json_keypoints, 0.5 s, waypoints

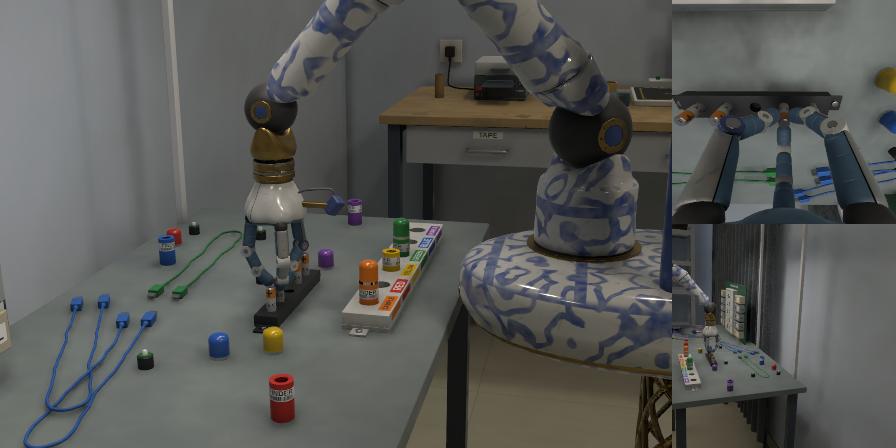R 490 109 54, 0 -1 -100, 50 87 -1, 13, tips 0 -14 147, 12 7 147, -13 8 147. Base. Camera 61 1266 489, 27 -92 -28, -96 -28 -2
{"arm": {"points": [490.1, 110.4, 174.4, 482.0, 95.1, 54.5, 498.2, 123.4, 54.2], "thumb": [0.0, -13.7, 146.9], "index": [11.9, 7.0, 147.3], "middle": [-13.3, 7.7, 146.7]}, "base": [0.0, 0.0, 0.000]}

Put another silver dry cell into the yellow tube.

{"arm": {"points": [489.7, 110.1, 174.0, 484.8, 100.3, 54.0, 494.7, 117.6, 53.9], "thumb": [0.0, -2.2, 141.1], "index": [-2.7, -2.0, 138.3], "middle": [1.0, -0.5, 138.9]}, "base": [-0.1, 0.1, 0.000]}
